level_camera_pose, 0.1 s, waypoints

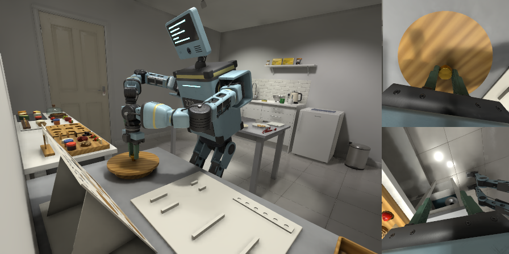R -382 300 1178, 0 100 1, 78 -1 62, 70. L -256 359 805, 0 100 0, 79 0 -62, 31. Base. Camera 1237, 1 25 97, 100 -5 0
R405575545500600501578499562070 L436590451500600500579500438031 B500500500

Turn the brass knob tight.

R404575544 L436590451500600501496501400026 B500499500
